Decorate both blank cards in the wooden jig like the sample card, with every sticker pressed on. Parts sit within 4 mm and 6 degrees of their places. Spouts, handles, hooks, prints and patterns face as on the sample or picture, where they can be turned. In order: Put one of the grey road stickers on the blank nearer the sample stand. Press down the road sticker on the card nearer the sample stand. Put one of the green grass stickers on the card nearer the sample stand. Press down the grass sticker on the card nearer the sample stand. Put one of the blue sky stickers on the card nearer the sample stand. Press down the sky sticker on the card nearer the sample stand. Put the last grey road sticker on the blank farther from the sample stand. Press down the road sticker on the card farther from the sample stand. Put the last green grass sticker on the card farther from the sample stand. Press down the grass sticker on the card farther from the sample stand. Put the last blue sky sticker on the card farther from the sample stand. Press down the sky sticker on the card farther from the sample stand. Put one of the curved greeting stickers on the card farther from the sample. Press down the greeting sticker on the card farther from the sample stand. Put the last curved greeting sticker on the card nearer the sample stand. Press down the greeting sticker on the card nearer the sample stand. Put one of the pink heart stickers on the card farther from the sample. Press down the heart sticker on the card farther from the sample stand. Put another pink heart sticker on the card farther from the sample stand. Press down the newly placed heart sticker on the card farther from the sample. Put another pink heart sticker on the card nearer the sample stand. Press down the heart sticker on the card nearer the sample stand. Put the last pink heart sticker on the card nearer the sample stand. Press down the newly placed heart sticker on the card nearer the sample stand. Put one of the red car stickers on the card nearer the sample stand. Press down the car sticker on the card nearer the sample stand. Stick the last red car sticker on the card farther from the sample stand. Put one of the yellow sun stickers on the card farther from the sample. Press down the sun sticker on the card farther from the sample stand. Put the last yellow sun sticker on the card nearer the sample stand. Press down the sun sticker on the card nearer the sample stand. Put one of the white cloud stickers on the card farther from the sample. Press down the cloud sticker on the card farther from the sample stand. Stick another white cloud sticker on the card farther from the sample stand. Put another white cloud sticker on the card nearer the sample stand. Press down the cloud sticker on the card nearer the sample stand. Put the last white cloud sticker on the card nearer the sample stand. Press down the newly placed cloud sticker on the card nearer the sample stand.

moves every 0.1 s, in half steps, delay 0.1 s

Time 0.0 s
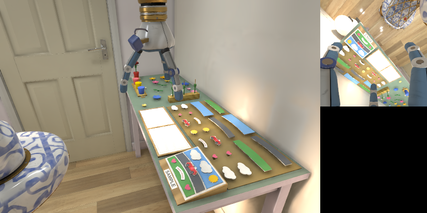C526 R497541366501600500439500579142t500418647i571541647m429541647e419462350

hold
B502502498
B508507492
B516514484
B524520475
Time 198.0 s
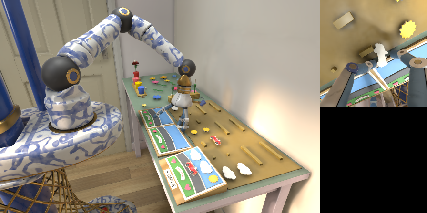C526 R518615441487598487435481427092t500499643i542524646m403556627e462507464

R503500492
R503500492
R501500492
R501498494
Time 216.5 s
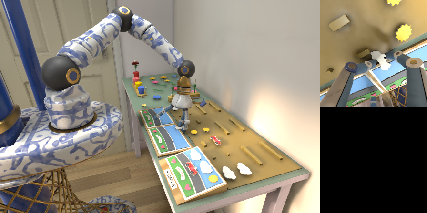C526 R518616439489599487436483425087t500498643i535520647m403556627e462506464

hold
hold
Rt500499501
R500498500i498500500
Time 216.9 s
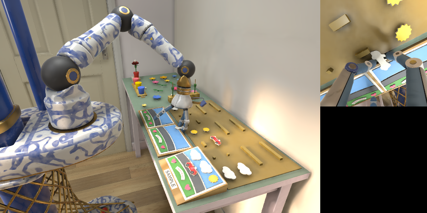C526 R518616439489599487436483425087t500498644i535520647m403556627e462506464

R500496500t500499500
R500494500
R500490500i499499500
R500486500i500499500
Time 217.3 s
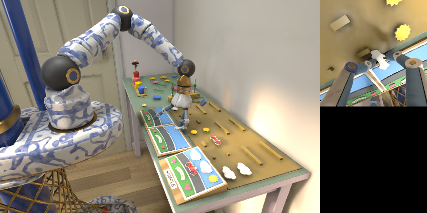C526 R518615439489599487436483425087t500497644i533520647m403556627e462505464

R500486500i501500500
R500486500i501500500
R500490500
hold
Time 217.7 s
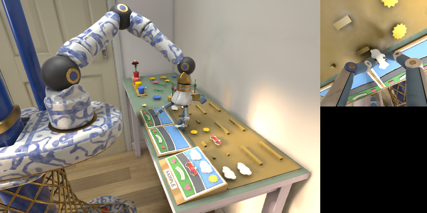C526 R518612439489599487436483425087t500497644i534520647m403556627e461504463

hold
hold
R499500506500500498500
R498500514501502496500
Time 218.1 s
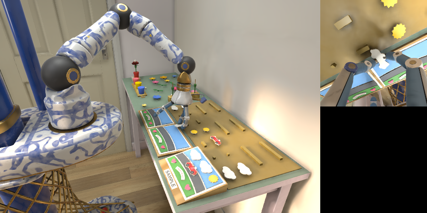C526 R518612439489599487436483425087t500497644i534520647m403556627e460503463

R503500523501504494500
R512500526503504492500
R522500528503504490500
R532500527503504490500
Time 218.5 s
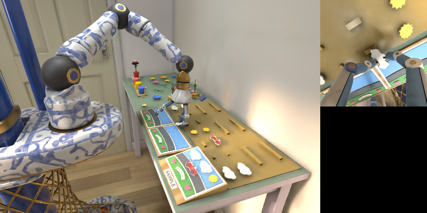C526 R520612444494599489433487426087t500497644i534520647m403556627e459503464

R539502522501504492500
R542502516501504494500
R537504511503504496500
R529504508503502496500
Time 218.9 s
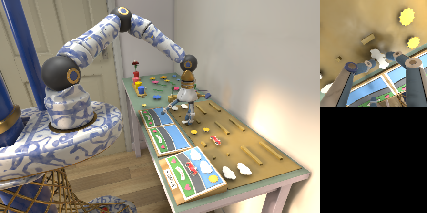C526 R528612448498599490431491428087t500497644i534520647m403556627e460506465

R519504505
R512504504
R504504501e501510504
R502504498
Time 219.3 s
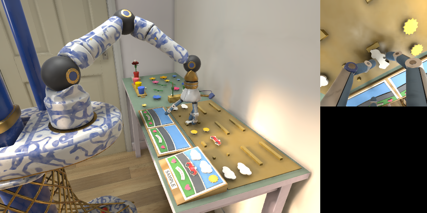C526 R532613449499600490430492429087t500497644i534520647m403556627e463509465

R500502500
hold
hold
hold
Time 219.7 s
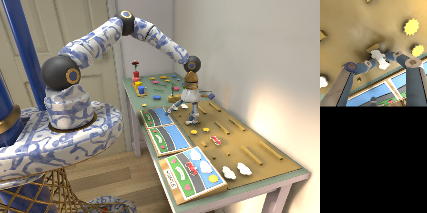C526 R532614449499600490430493429087t500497644i534520647m403556627e463510465

Ri502501500
hold
hold
Ri502501500
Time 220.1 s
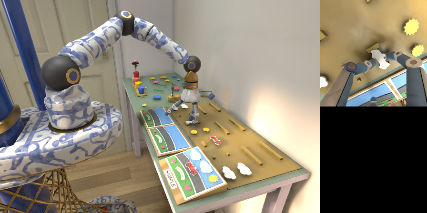C526 R532614449499600490430493429088t500497644i535521647m403556627e463510465

hold
hold
Ri502501500
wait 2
R500498500i501501500
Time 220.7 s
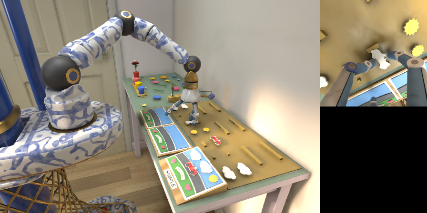C526 R532614449499600490430493429090t500497644i538522647m403556627e463510465

R500496500
R500494500
Ri501500500
R500494500499500504500
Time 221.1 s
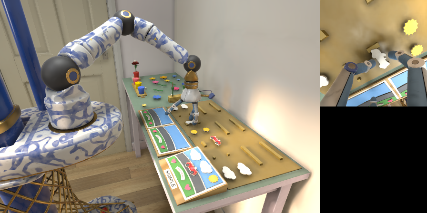C526 R532613449499600490430493429090t500497644i538522647m403556627e463509465

R500492500499498510500
R502492500499496522500
R504492501500494530500
R506492499499494534500
